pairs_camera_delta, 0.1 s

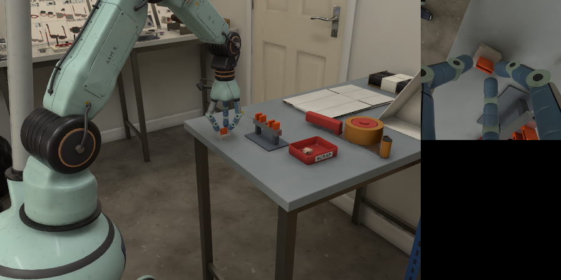R 49 -49 1184, 4 90 43, 88 -24 42, 24, tips 0 -32 147, 12 6 147, -12 7 147. Camera 522, -4 -90 -44

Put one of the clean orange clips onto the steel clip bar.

position x=+0 y=+9 z=+5 grip=+1 thumb thumb_x=+0 thumb_y=+0 thumb_z=+0 index index_x=+0 index_y=+0 index_z=+0 middle middle_x=+0 middle_y=+0 middle_z=+0
